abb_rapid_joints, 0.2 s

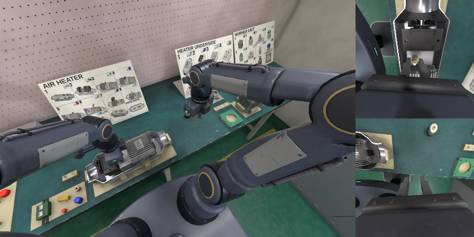R joints 12 -7 10 120 -21 67 -3, 311 -280 192, 0 0 -100, 16 -99 0, 30. L joints -41 23 -11 119 -17 49 128, 337 63 112, 0 0 -100, 100 -8 0, 21. Torso joints 516. Base. Head -29 53. Camera 36 -37 671, 52 -29 -80, -49 -87 0
T_ROB_R: MoveAbsJ [11.8,-6.6,9.8,119.5,-20.6,67.4,-3.5], vmax, fine, tool0;
T_ROB_R: g_MoveTo 29.6;
T_ROB_L: MoveAbsJ [-40.9,23.5,-11.1,119.2,-17.1,49.1,128.0], vmax, fine, tool0;
T_ROB_L: g_MoveTo 20.6;
Set_torso [516.1];
Set_base [0.0,0.0,0.0];
Set_head [-29.1,53.3];

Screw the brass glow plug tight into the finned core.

T_ROB_R: MoveAbsJ [11.8,-6.5,9.8,119.6,-20.7,67.3,-3.5], vmax, fine, tool0;
T_ROB_L: MoveAbsJ [-43.2,23.6,-13.9,119.3,-15.8,48.8,143.8], vmax, fine, tool0;
Set_base [0.0,-0.1,0.0];
